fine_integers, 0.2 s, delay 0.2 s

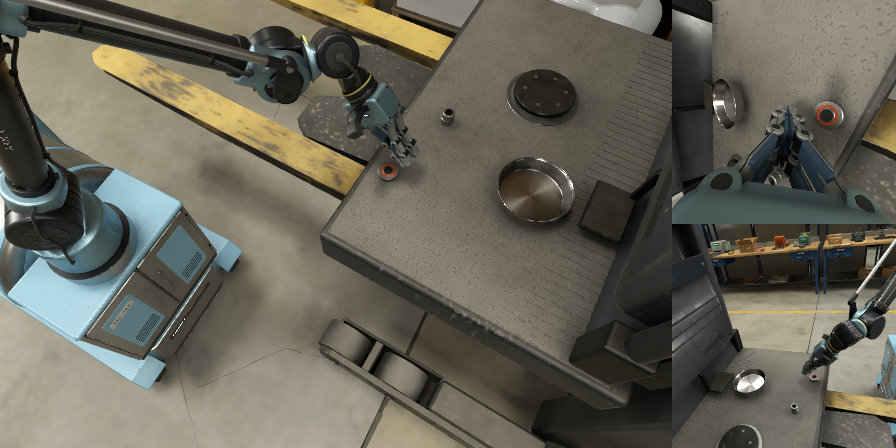R 852 445 77, 64 -2 -76, -76 4 -64, 0. Camera 1011 -63 860, -24 35 -90, 87 48 -5
85173,44478,7691,-17747,18615,-6742,0

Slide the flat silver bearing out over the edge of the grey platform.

85541,43720,7545,-17752,18625,-6730,0
